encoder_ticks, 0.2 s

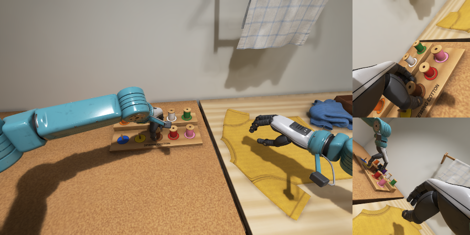R joints 108 82 -116 121 -20 -7 101, 545 -260 897, 49 33 -81, 67 46 59, 24, tips 15 27 124, 21 66 125, 4 66 125. L joints 92 27 -85 95 47 -73 63, 610 73 844, 0 1 -100, -98 17 0, 44, tips 15 -17 124, 22 -76 125, 4 -76 125. Torso joints 197. Base. Head 0 40. Camera 202 0 1259, 76 0 -64, 0 -100 0
3274,2976,732,3426,1818,1970,3201,24,15,27,124,21,66,125,4,66,125,3092,2354,1084,3134,2585,1221,2760,44,15,-17,124,22,-76,125,4,-76,125,197,0,0,2048,2048,2505

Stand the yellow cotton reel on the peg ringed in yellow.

3274,2976,732,3426,1818,1970,3201,24,15,27,124,21,67,125,4,66,125,3109,2355,1097,3140,2604,1203,2751,44,15,-17,124,22,-76,125,4,-76,125,197,0,0,2048,2049,2505
